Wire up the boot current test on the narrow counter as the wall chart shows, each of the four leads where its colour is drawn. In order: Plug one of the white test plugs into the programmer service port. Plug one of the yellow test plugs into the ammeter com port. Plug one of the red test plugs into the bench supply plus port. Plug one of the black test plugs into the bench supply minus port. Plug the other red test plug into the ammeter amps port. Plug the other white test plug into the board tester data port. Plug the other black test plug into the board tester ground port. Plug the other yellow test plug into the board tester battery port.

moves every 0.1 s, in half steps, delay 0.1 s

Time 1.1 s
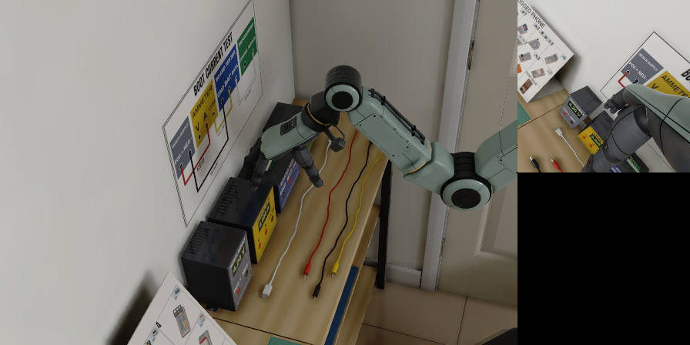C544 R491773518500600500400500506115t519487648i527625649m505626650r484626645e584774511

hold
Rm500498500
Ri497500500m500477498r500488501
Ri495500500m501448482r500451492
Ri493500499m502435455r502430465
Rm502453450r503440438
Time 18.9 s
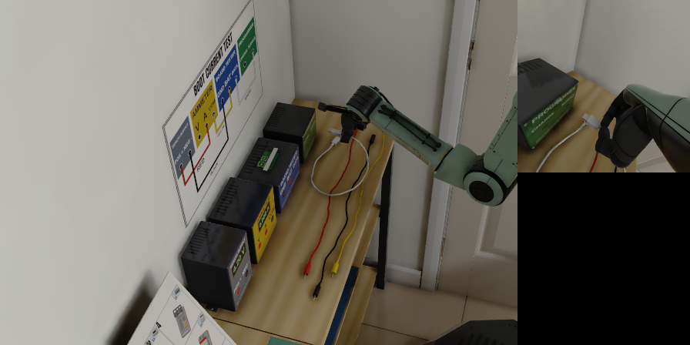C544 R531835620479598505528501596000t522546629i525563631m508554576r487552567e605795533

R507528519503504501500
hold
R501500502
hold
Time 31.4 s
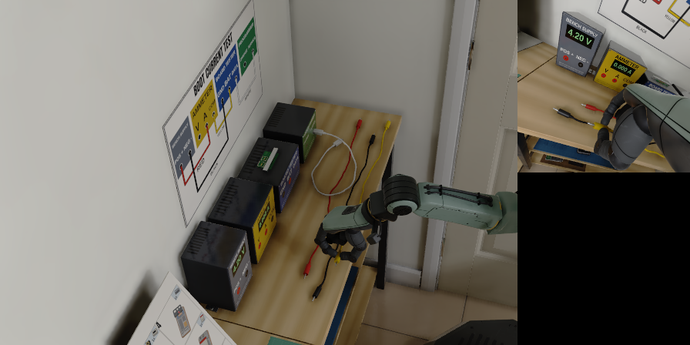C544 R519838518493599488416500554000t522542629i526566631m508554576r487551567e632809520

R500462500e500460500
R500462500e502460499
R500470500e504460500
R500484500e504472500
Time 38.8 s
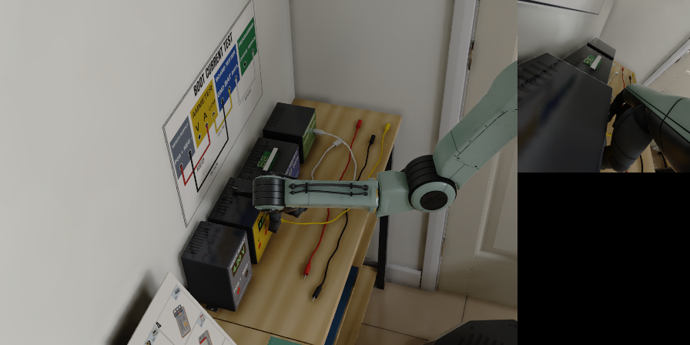C544 R487835548491599505546500589017t524530629i523578631m508553588r487548578e567781518

R561474475501486502500t498506500r500500501
R550484474500476500500t499504500
R534492475500468496500
R523496478500464496500
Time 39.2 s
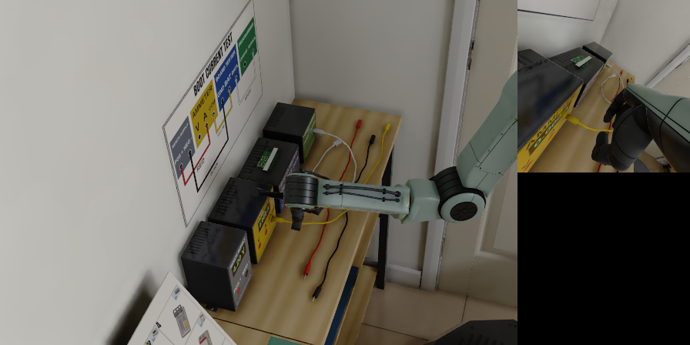C544 R499830542489599504532500595011t522535629i523577631m508552590r487548580e582789516

R514500482500462500500
R510500484501464502500
R508500485500464500500
R506502484500464500500
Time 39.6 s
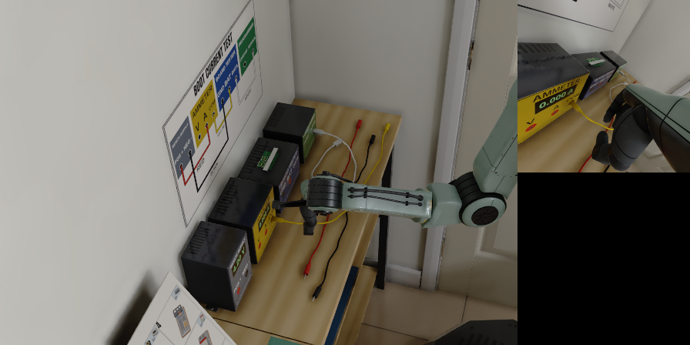C544 R502829538489599501504500600010t522536629i523577631m508552590r487548580e593793516

R504504485499464503500
R503502488499464503500
R501502488498462501500
R500504487500462500500
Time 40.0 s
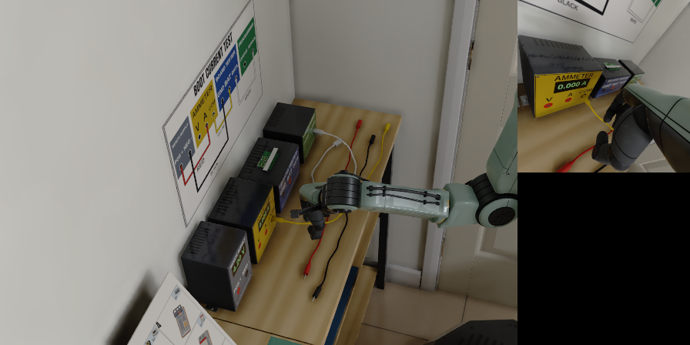C544 R503830535489599497476500597010t522536629i523577631m508552590r487548580e603795517

R500506487501464502500
R501508488499464503500
R503510488499464503500
R503512488498464501500
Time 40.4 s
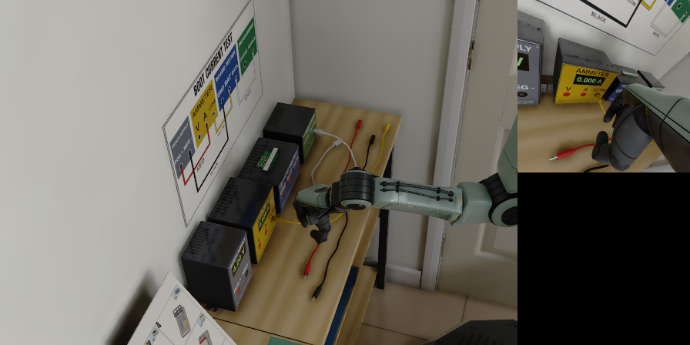C544 R503832532490599494449500586010t522536629i523577631m508552590r487548580e610796518

R502514486498464501500
R503518488499464503500
R503520488499464503500
R505520487498466501500
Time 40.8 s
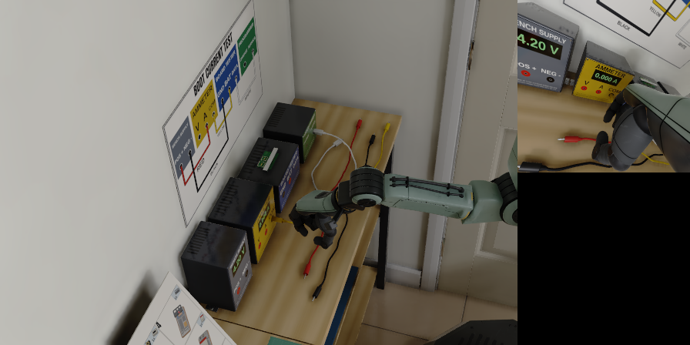C544 R503835528491599491427500568010t522536629i523577631m508552590r487548580e617797519

R505518487498470501500
R503516492499476503500
R502510495499486503500
R501504497500494500500
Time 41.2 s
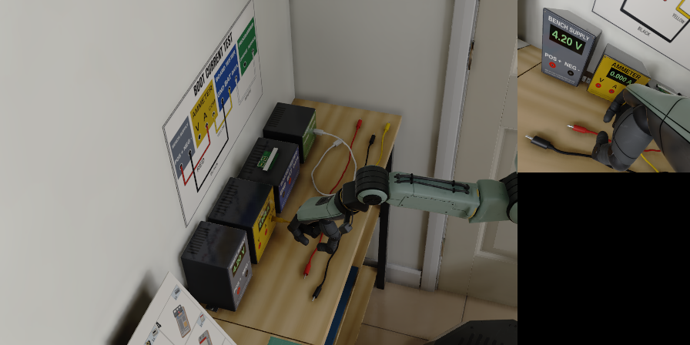C544 R504839526493599489414499551010t522536629i523577631m508552590r487548580e621797519

hold
hold
R490512483
R482526467
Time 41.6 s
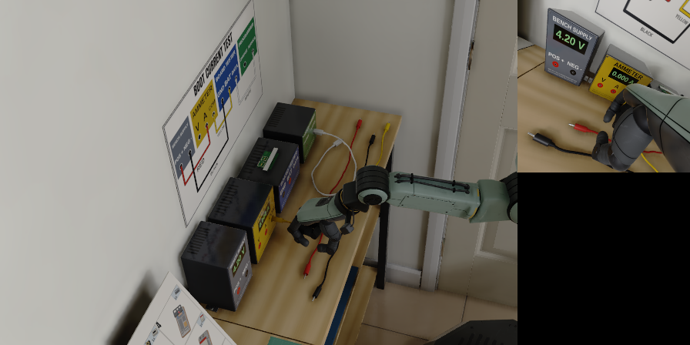C544 R504839525493599488413500550010t522536629i523577631m508552590r487548580e622797519

R482534467
R486538476498500501500
R494536487
R498528496
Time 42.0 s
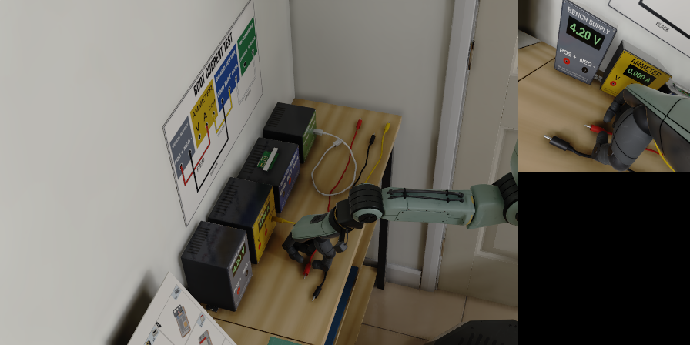C544 R500848519493599488414500550010t522536629i523577631m508552590r487548580e619797519

R500514500
hold
hold
Ri500498500
Rt500503500i501495500
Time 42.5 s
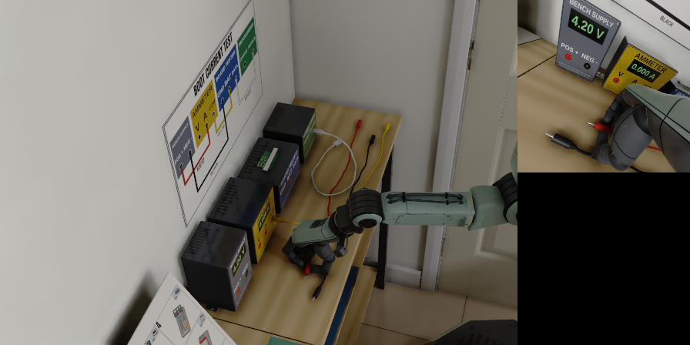C544 R500850519493599488414500550010t522536629i523577631m508552590r487548580e619797519

hold
Rt500503500i501495500
Rt500502500i500495500
Rt500502500i500495500
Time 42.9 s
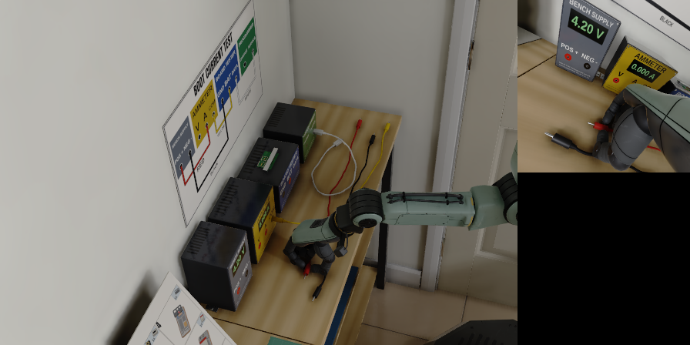C544 R500850519493599488414500550005t522539629i524572631m508552590r487548580e619797519

Rt500502500i500495500
Rt500504500i501495500
Rt500504500i500499500
R500502500t500502499i500498499
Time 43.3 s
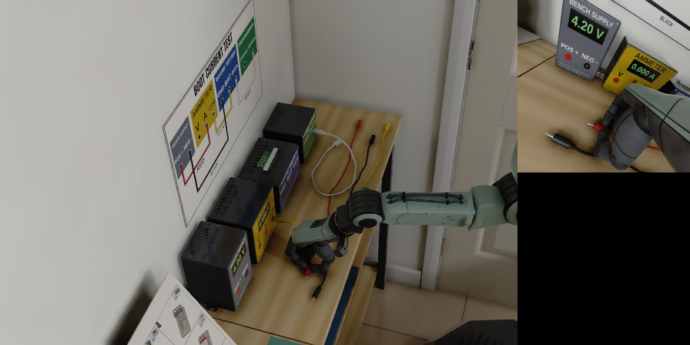C544 R500850519493599488414500550000t522541629i525567631m508552590r487548580e619797519

Rt501504497i501495496m500500497r500500497
Rt501507496i502491495m500499496r500500496
hold
Rt501508496i502491495m500500496r500500496
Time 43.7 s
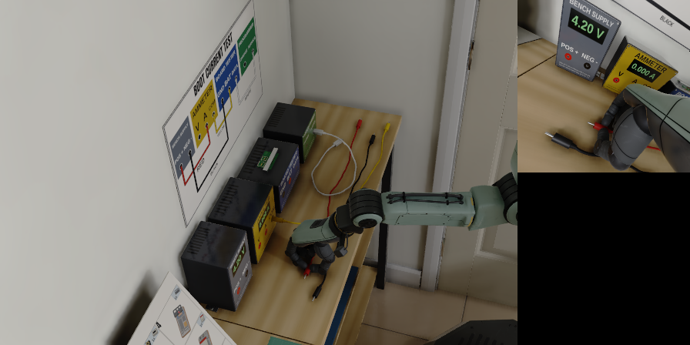C544 R500850519493599488414500550000t523542628i525566631m508552587r487548577e619797519

Rm500500496
Rm500500496r500500497
Rt500508497m500500496r500501497
R500498500t500511495i501489494m500500496r500501497
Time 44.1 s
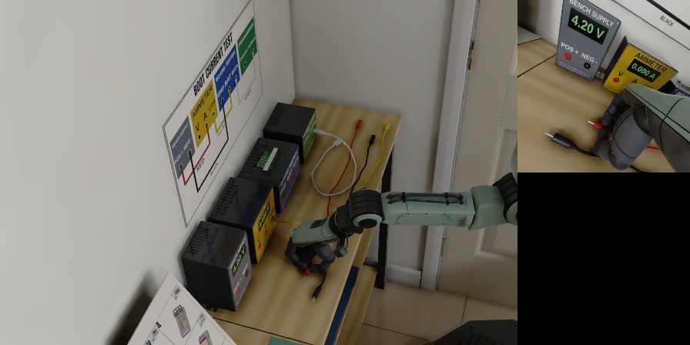C544 R500850519493599488414500550000t523542628i526566631m508552582r487548573e619797519

R500484500t501518491i503483489r500501497
R499468498t502522487i505479485m500501498r500501498
R497450493499508498500i505478485m500501498r500501498
R491440486499518498500t502522487m500501498r500501498
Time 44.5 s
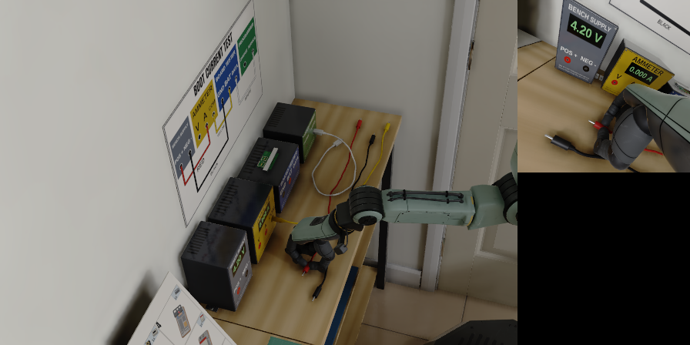C544 R500847519493599488414500550000t523543628i525566631m508552578r487550570e619797519

R486440480497528499500m500501498r500502498
R484446476497534499500
R485458474497534499500
R484470472497534499500
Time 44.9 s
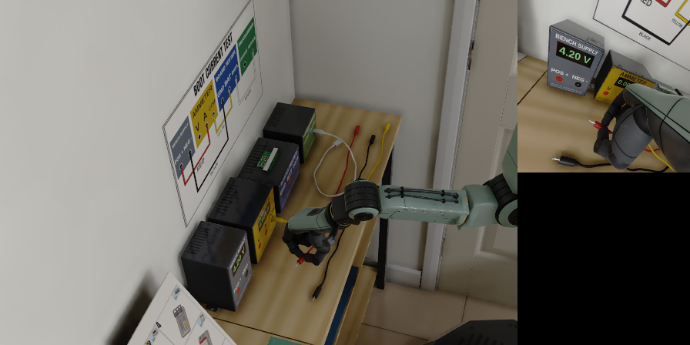C544 R498834515490599488425501566000t523543628i525566631m508554576r487552567e612797517

R484476472497536499500
R485480474497536499500
R485486474497534499500
R485486474496534502500
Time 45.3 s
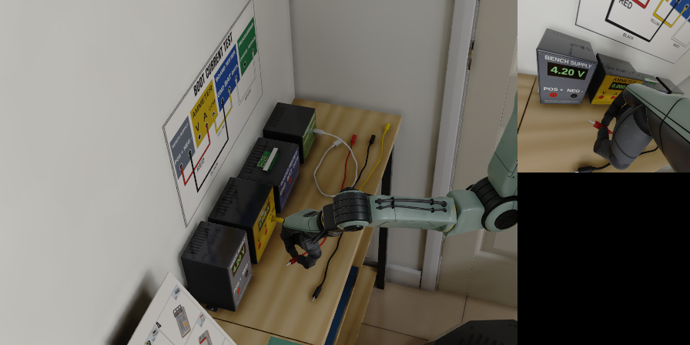C544 R494828509487598488446503584000t523543628i525566631m508554576r487552567e602795513

R485488474496536502500
R486490476497536499500
R484492476497534499500i505477484
R483492477498534501500
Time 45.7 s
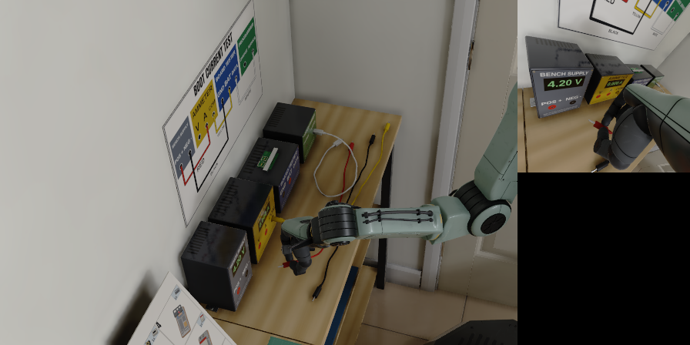C544 R491826503483598490471504595000t523543628i525566631m508554576r487552567e592792508

R483494477498534501500
R483494477496534502500
R483496477496534502500
R481500478496534502500
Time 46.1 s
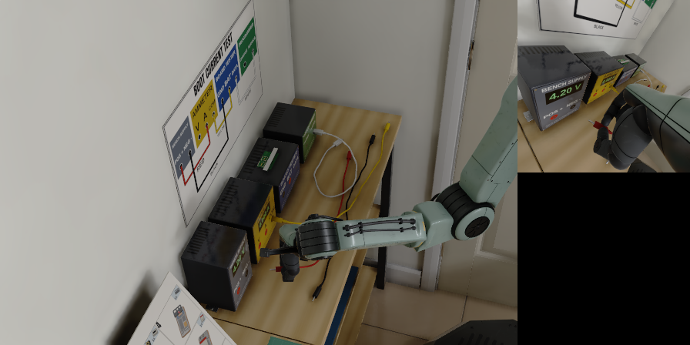C544 R487825498479598493497506600000t524543628i525566631m508554576r487552567e582787502

R479504475498534501500
R478508473498532501500
R482510476498524501500
R487510482498518501500
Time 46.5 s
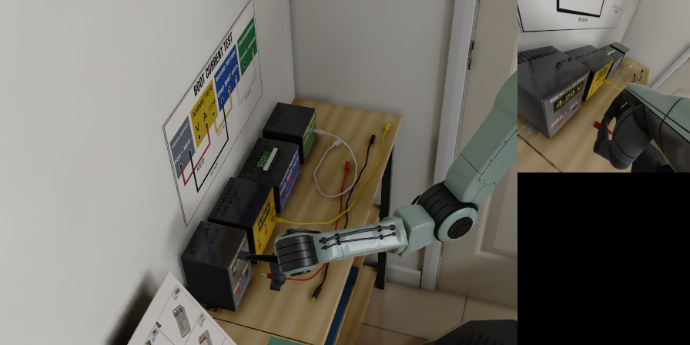C544 R482826493477597498523508597000t524543628i525566631m508554576r487552567e571780497

R494506492
hold
hold
hold
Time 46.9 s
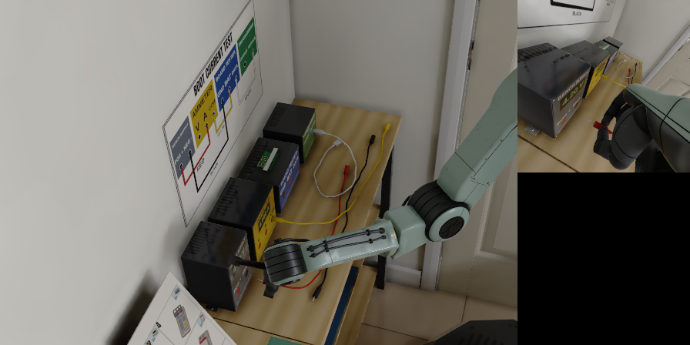C544 R480827490476597499531508595000t524543629i525566631m508554576r487552567e567777494

hold
hold
R500510500e498510501
R500526500e498526501
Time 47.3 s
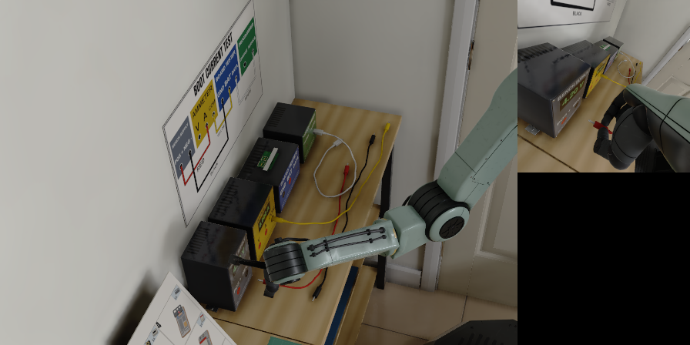C544 R480827490476597499530509595000t524543629i525566631m508554576r487552567e567778495

R500540500e498538501
R500546500e500540500
R500542500e500538500
R500530500e498538501
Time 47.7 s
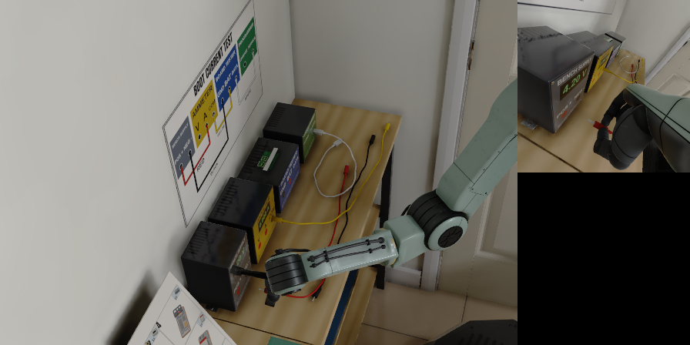C544 R480837490476597499530508595000t524543629i525566631m508554576r487552567e567785495

R500514500e498524501
hold
hold
hold
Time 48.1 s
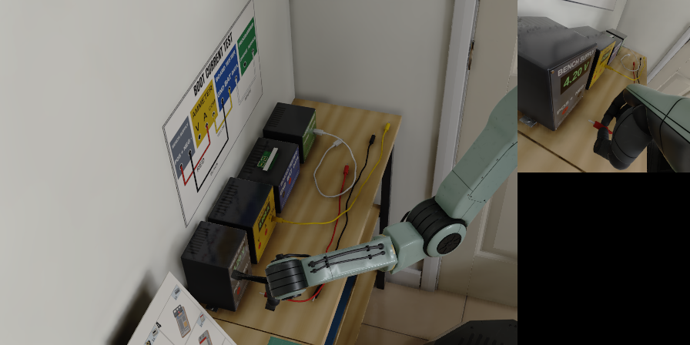C544 R480839490476597499530509595000t524543629i525566631m508554576r487552567e567790495

hold
R480502505497504493500t501522487i505477482
R460504510494508487500
R454504511496506487500
R459504511497504488500
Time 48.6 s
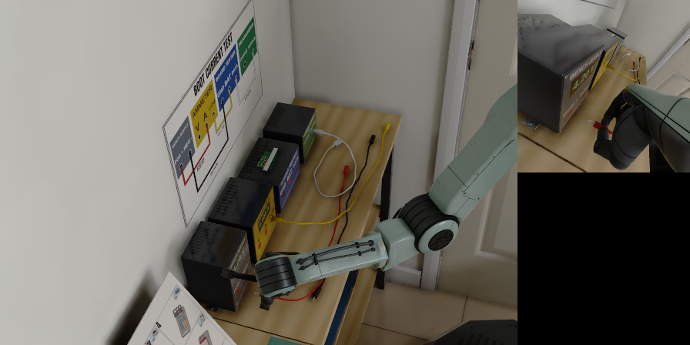C544 R476840491481598497534509594000t523543629i525566631m508554576r487552567e561785494

R469498508
R481496507497502499500
R489498505
R491500504
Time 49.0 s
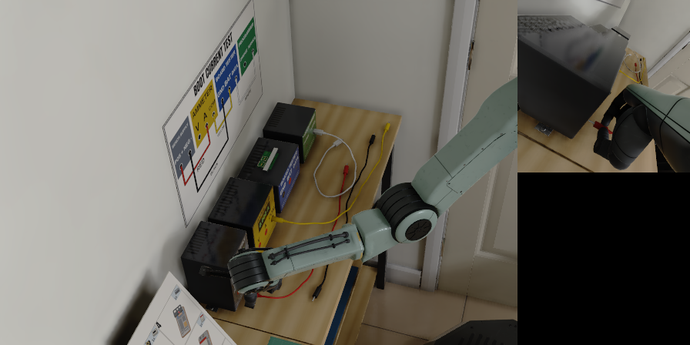C544 R469840493486599496536509593000t523543629i525566631m508554576r487552567e551776494

R490500503
R492500502
hold
hold
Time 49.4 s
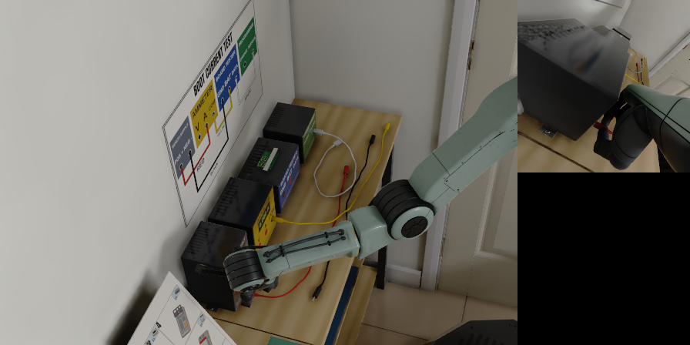C544 R468840494486599496536509593000t523543628i525566631m508554576r487552567e549774494

R495500503
R489500505
R487498504
R485498505
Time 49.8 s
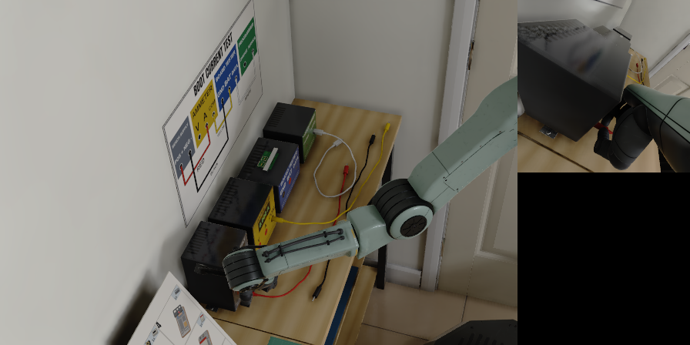C544 R467840494486599496536509593000t523543628i525566631m508554576r487552567e549773494

R487498504
R484498503
R480498505
R478496506
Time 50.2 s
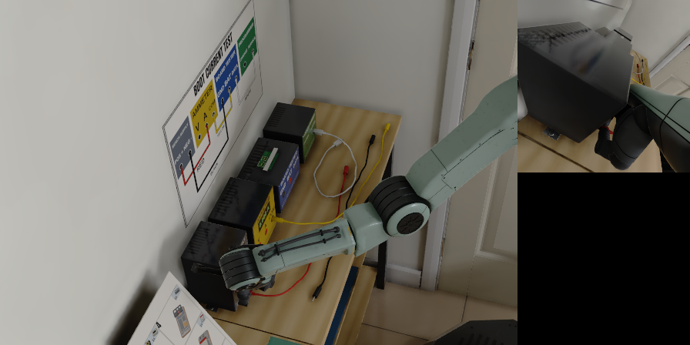C544 R465840494486599496537509593000t521543628i525566631m508554576r487552567e547771494

hold
hold
R488496503
Rt504521489
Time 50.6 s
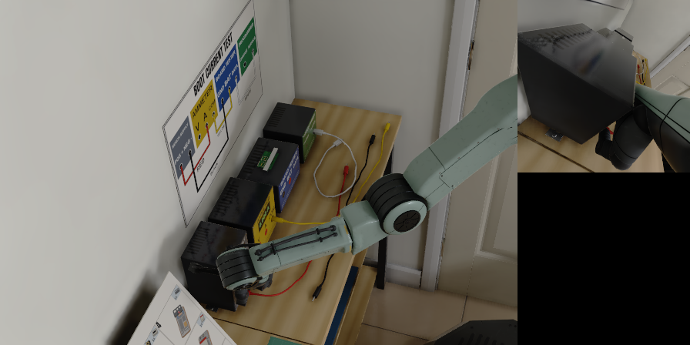C544 R464840495486599496537509593000t521543628i525566631m508554576r487552567e545769494

Rt503516492i504481487
R496498500t501506497i501493496
R502500499t500499500i500501500
hold
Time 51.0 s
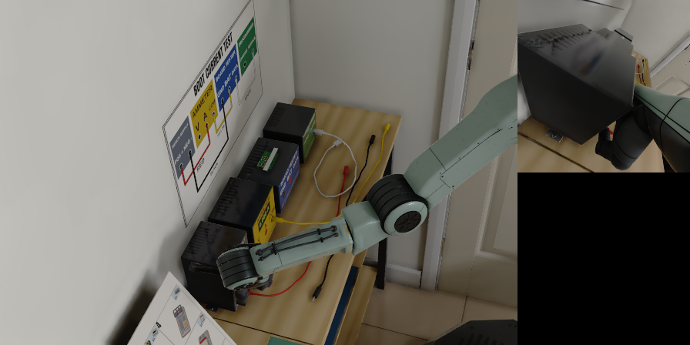C544 R464840495486599496537509593000t521543628i525566632m508554576r487552567e546770494

R502500499t500499500i500501500
Rt500499500i500501500
Rt500497500i500503500
Rt500492501i499508499m500499504r500498503
Rt501492500i499510499m500499507r500497507
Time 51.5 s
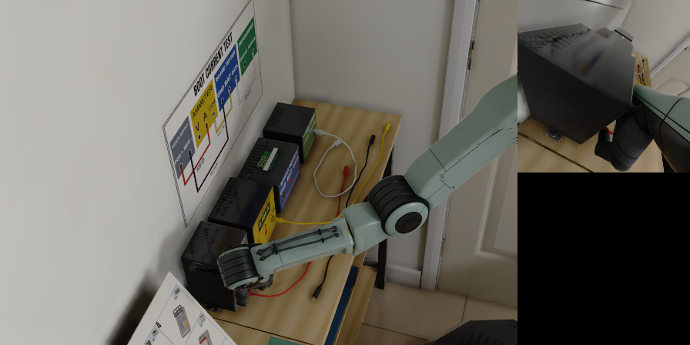C544 R465840495486599496537509593003t521540628i525569632m508554576r487552567e547771494

Rt501495500i499507499m500500507r500497508
R502496499t501500500i499502500m500500507r500498508
R512480497t501502500m499500507r500499506
R525466492i500499500
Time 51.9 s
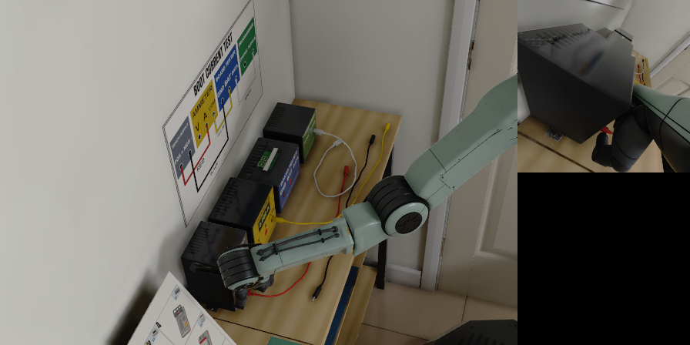C544 R465840495486599496536509593013t522534629i523578631m508553584r487548576e547771494

R531470492498498505500
R533480491497494512500
R535486490496490515500m500500501
R540488492498486514500
